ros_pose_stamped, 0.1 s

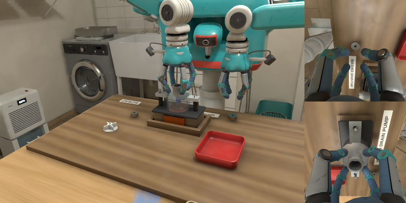R 457 14 134, 0 -1 -100, -70 72 -1, 44, tips 0 -28 123, 29 0 123, 0 29 123, -28 0 123. L 374 163 105, -2 0 -100, 69 73 -1, 36, tips 0 25 124, 25 0 123, 0 -25 123, -24 0 123. Base. Camera 1098 285 383, -80 -45 -38, -47 88 -7
right_pose: {position: {x: 0.4573, y: 0.0142, z: 0.1340}, orientation: {x: -0.376, y: 0.927, z: -0.004, w: 0.000}}
right_gripper: {position: 0.0436}
right_thumb: {thumb_x: 0.0000, thumb_y: -0.0283, thumb_z: 0.1229}
right_index: {index_x: 0.0286, index_y: 0.0000, index_z: 0.1227}
right_middle: {middle_x: 0.0000, middle_y: 0.0287, middle_z: 0.1227}
right_ring: {ring_x: -0.0284, ring_y: 0.0000, ring_z: 0.1226}
left_pose: {position: {x: 0.3737, y: 0.1625, z: 0.1047}, orientation: {x: -0.371, y: -0.929, z: 0.001, w: 0.008}}
left_gripper: {position: 0.0359}
left_thumb: {thumb_x: 0.0000, thumb_y: 0.0247, thumb_z: 0.1235}
left_index: {index_x: 0.0245, index_y: 0.0000, index_z: 0.1230}
left_middle: {middle_x: 0.0000, middle_y: -0.0246, middle_z: 0.1233}
left_ring: {ring_x: -0.0244, ring_y: 0.0000, ring_z: 0.1234}
base: {forward: 0.0000, left: 0.0000, turn_left: 0.000}

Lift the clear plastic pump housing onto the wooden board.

right_pose: {position: {x: 0.4577, y: 0.0139, z: 0.1338}, orientation: {x: -0.376, y: 0.927, z: -0.004, w: 0.000}}
right_gripper: {position: 0.0435}
right_thumb: {thumb_x: 0.0000, thumb_y: -0.0284, thumb_z: 0.1229}
right_index: {index_x: 0.0287, index_y: 0.0000, index_z: 0.1226}
right_middle: {middle_x: 0.0000, middle_y: 0.0288, middle_z: 0.1227}
right_ring: {ring_x: -0.0285, ring_y: 0.0000, ring_z: 0.1226}
left_pose: {position: {x: 0.3744, y: 0.1627, z: 0.1097}, orientation: {x: -0.386, y: -0.923, z: 0.001, w: 0.008}}
left_gripper: {position: 0.0357}
left_index: {index_x: 0.0247, index_y: 0.0000, index_z: 0.1230}
left_middle: {middle_x: 0.0000, middle_y: -0.0244, middle_z: 0.1232}
left_ring: {ring_x: -0.0252, ring_y: 0.0000, ring_z: 0.1235}
base: {forward: 0.0001, left: 0.0000, turn_left: 0.000}
